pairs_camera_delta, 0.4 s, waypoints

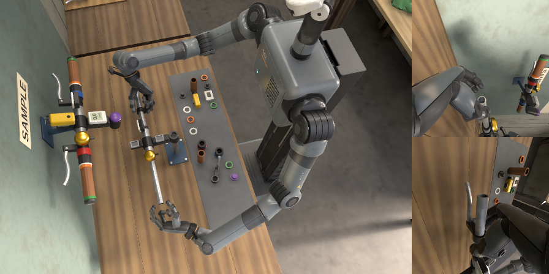R -280 -117 1345, -6 99 11, 65 -4 76, 48, tips 17 14 123, 26 79 125, 6 79 124, -13 40 66. L -169 264 1182, -40 -91 -11, 91 -38 -14, 45, tips 17 -16 123, 26 -77 125, 6 -77 124, -13 -40 66. Base. Camera 2210, 3 -41 -91

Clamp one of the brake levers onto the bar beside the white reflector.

R: position x=-1 y=-1 z=+1 rotation rx=+0.3 ry=+0.4 rz=-0.2 grip=-1 thumb thumb_x=+0 thumb_y=+0 thumb_z=+0 index index_x=+0 index_y=+0 index_z=+0 middle middle_x=+0 middle_y=+0 middle_z=+0 ring ring_x=+0 ring_y=-1 ring_z=+0 | L: position x=+0 y=+0 z=+0 grip=-1 thumb thumb_x=+0 thumb_y=+0 thumb_z=+0 index index_x=+0 index_y=+0 index_z=+0 middle middle_x=+0 middle_y=-1 middle_z=+0 ring ring_x=+0 ring_y=+0 ring_z=+0 | base forward=+0 left=+0 turn_left=+0.0
